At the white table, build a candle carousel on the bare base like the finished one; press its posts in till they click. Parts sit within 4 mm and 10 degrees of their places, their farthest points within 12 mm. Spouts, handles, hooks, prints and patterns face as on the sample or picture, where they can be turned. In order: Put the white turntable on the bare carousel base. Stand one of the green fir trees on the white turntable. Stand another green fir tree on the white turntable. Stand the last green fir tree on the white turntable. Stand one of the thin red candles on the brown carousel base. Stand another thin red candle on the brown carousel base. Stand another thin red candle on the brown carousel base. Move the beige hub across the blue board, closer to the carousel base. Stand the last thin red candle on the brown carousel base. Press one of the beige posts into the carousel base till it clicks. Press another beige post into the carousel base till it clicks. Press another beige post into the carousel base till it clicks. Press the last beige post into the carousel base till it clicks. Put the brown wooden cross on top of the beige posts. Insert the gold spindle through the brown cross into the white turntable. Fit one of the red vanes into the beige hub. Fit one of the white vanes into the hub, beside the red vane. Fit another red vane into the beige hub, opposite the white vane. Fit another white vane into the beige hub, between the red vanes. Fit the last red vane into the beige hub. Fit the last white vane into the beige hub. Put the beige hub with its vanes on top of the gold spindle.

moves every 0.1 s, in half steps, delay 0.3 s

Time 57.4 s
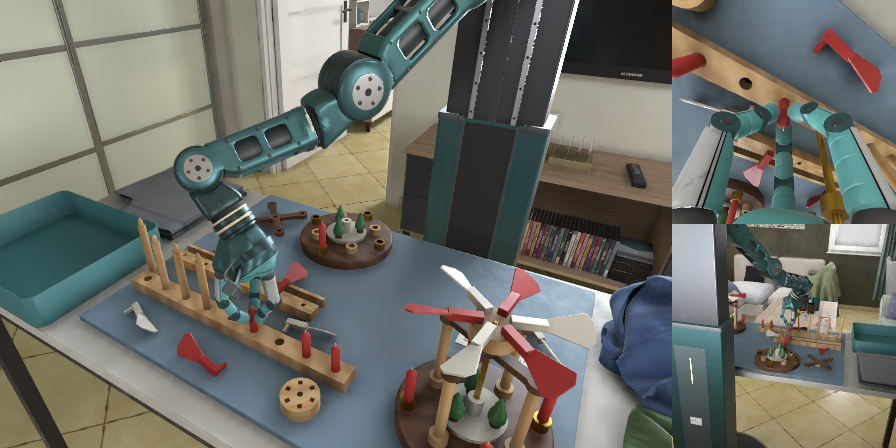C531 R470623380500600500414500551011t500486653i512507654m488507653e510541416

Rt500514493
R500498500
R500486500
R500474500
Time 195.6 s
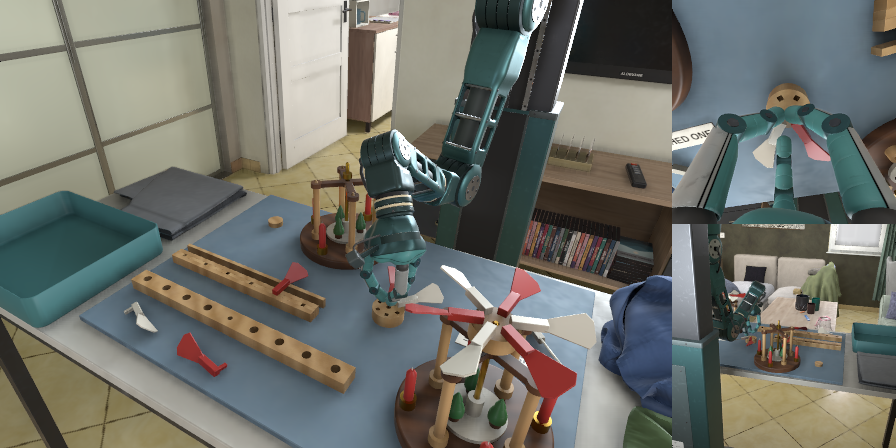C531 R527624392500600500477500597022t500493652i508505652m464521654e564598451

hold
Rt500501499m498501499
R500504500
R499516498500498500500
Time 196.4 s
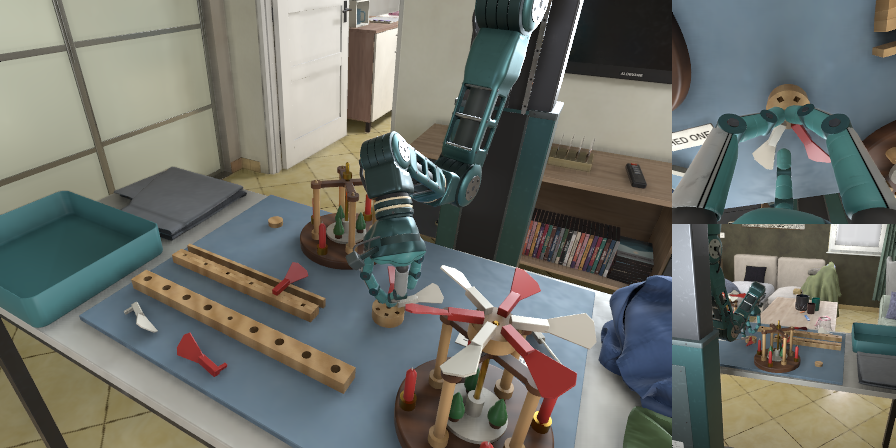C531 R527627392500600500476500597033t500493652i508505652m450529652e564598451

R500518500i497499499
R502520499500506500500i496498499
R502520499501514498500t500501500i495497499
R502520499501514498500t500501501i494496499
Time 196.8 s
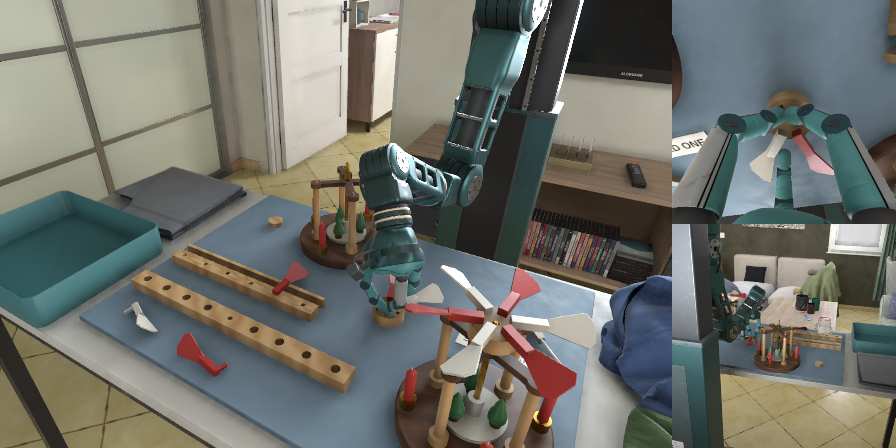C531 R527630392499600499475501597032t500493651i507504652m450529652e565598452

R502518501503510497500
Rt500500501i497498500
R502520501i499499499
Rm501499501
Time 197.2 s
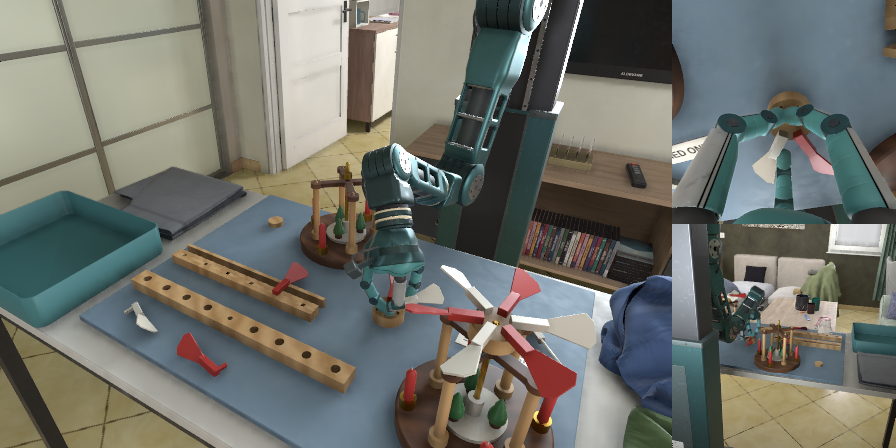C531 R527630391499600498482502598031t500494651i506504651m450529652e566599453

hold
R503520503502502499500t500499500i499499500
R503524503502504499500m502499501
R502526501504508499500t500498500m502499500
R502526501503514497500t500498501i498499500
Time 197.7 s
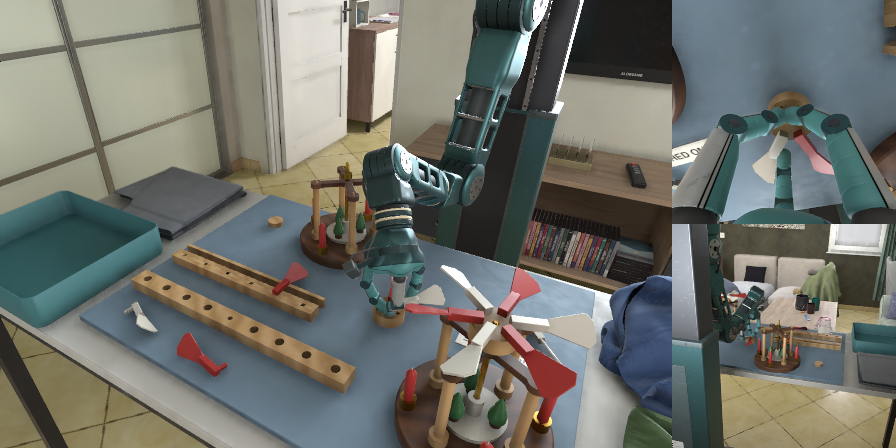C531 R527630391499600498484502599031t500494651i507504651m450529653e566599453

R502526501503518497500t500498502m502499499
R502526501503514497500t500498503i498499501m502499498
R502526501503510497500t500498504i497498502
Ri496497501
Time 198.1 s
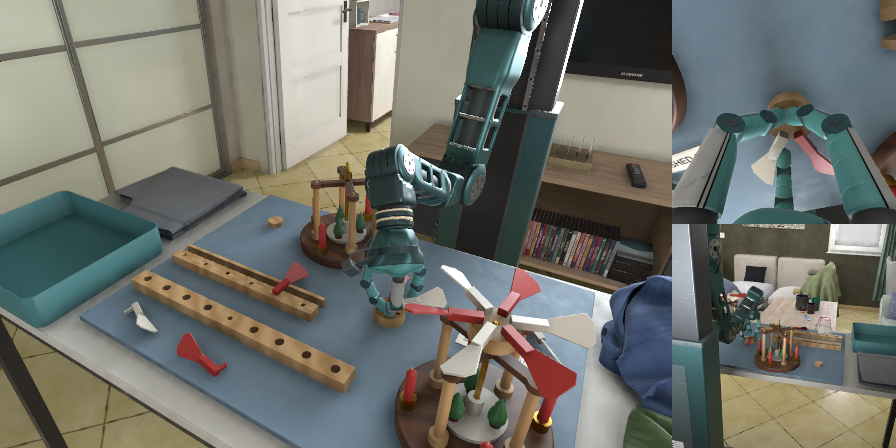C531 R527630391499600498492502600031t500494650i506504651m450529653e567599453

Rt500497504i495497501m499500500
Rt500496502i494497499
Rt500495501i494496498m498501502
R502528501t500498499i495497497m497502502
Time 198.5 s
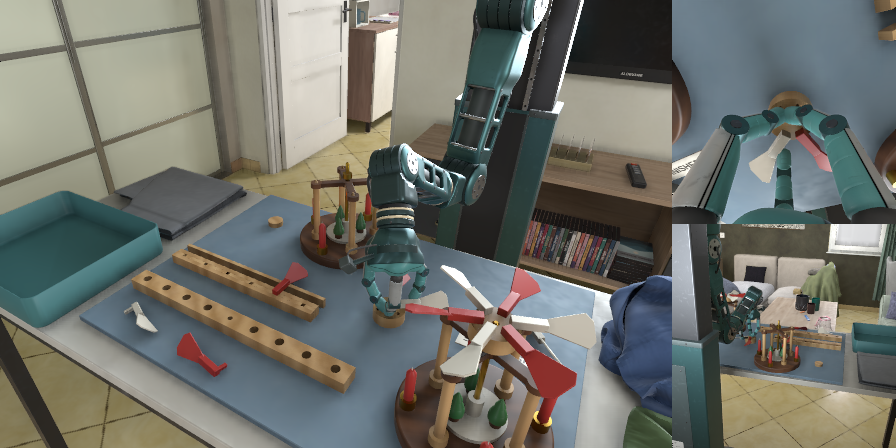C531 R527629391499600498496502600030t500494653i506504653m451528651e567599454

R504516501503498497500t500500499i496497495m498501502
R504502501503496497500t500502499i497498496m501500500
R503488503i498499497
R501476502i498499499m502499499
R500476500500508500500i499499500
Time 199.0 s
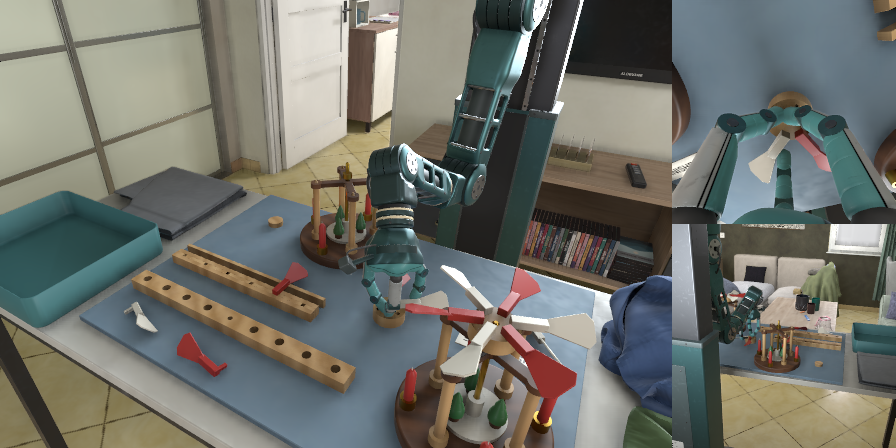C531 R527630391500600499495501600033t500492652i506503651m448530654e567599453

R500484500500516500500t500501500
R499494498500526500500
R499500496500532500500
R499502496500536500500t500501499
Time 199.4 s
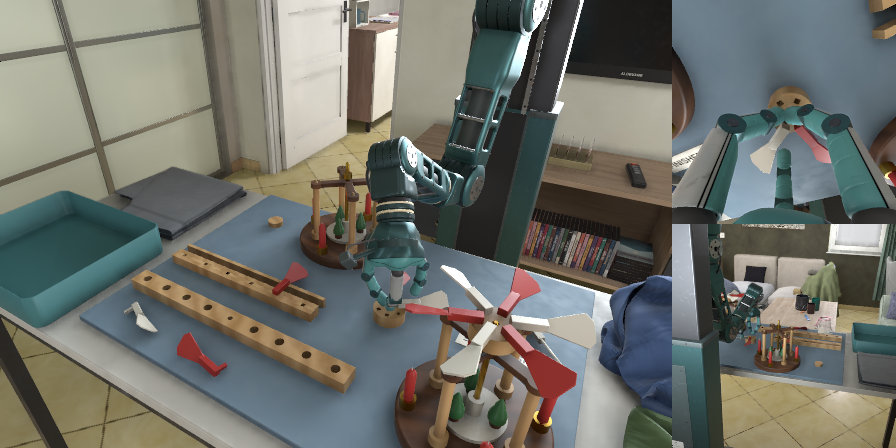C531 R527626392500600500498500600033t500493652i508504652m450529653e566599452

R499502498500536500500
R499502498500534500500
R499502498501530502500
R499502498501522502500
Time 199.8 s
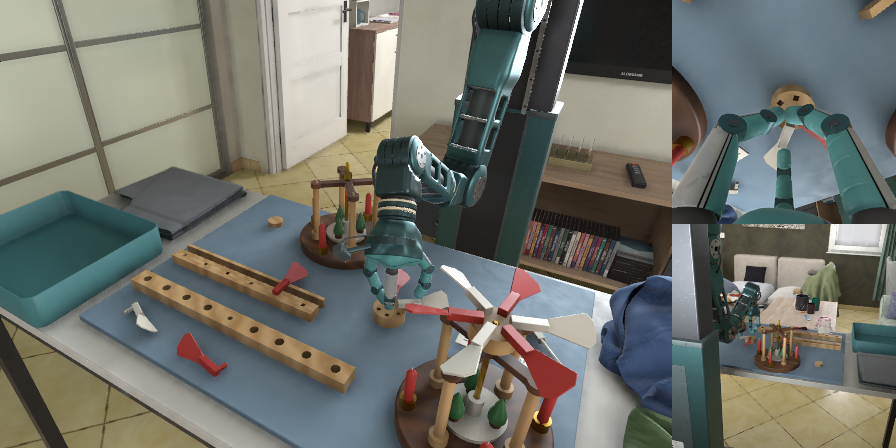C531 R527626391500600499521500598033t500492652i508504652m450529653e568599453

R499502498500516500500
hold
hold
hold
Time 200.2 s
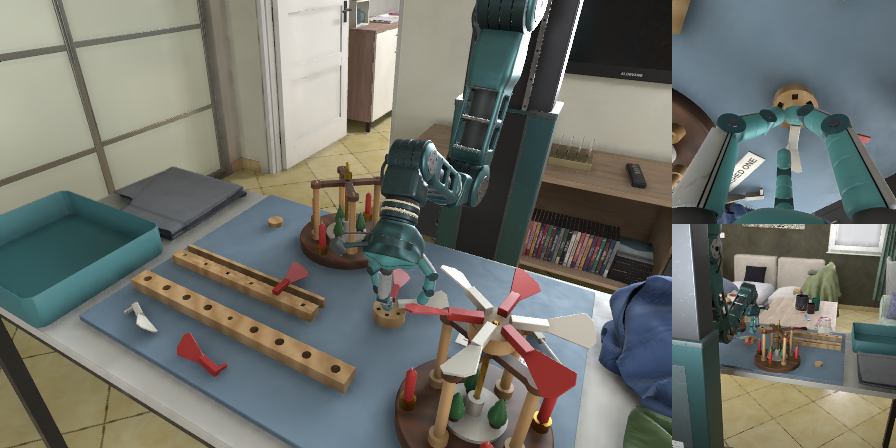C531 R527626391500600500540500592033t500492652i507504652m450529653e569600453

R500512500
R500524500
R501524502
R500516500
